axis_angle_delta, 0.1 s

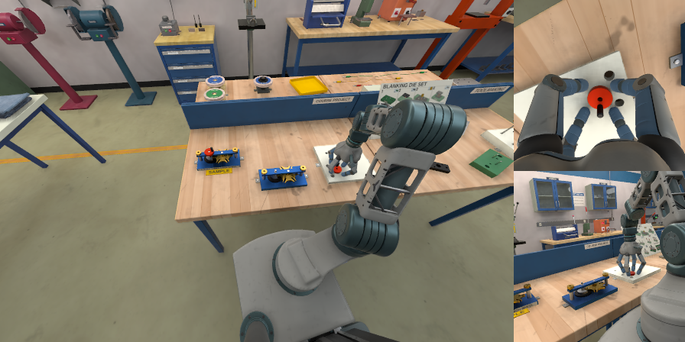R 397 -355 39, 0 0 -100, 97 26 0, 58, tips 0 -38 158, 38 0 157, 0 39 157, -38 0 157. Base. Camera 11 144 683, 58 -15 -80, -25 -97 0

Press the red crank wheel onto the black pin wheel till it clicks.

position: 0.0 0.0 0.0; gripper: 4.9; thumb: 0.0 0.5 0.0; index: -0.4 0.0 0.0; middle: 0.0 -0.4 0.0; ring: 0.4 0.0 0.0
base: 0.0 0.0 0.0
